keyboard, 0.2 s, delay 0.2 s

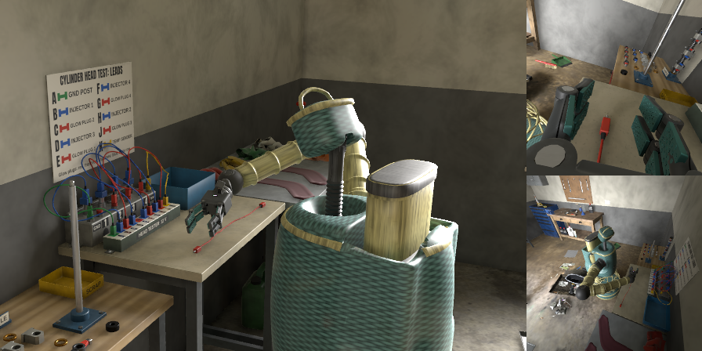R -173 685 1840, -34 34 -88, -93 0 37, 63. Base. Camera 1561, 1 27 96, 100 -2 0

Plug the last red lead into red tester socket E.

> f15 s2 j1 x36
